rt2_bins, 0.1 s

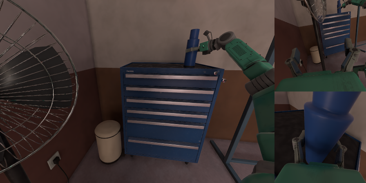R 513 -869 1079, 97 -14 -21, -14 -99 0, 71. L 358 291 700, 47 -85 22, -88 -48 3, 116. Base. Head -38 20. Camera 113 -58 1060, 74 -58 -34, -62 -79 0

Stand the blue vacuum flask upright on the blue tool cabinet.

0 128 128 128 128 128 128 119 128 128 128 128 128 128 0 128 128 128 128 128
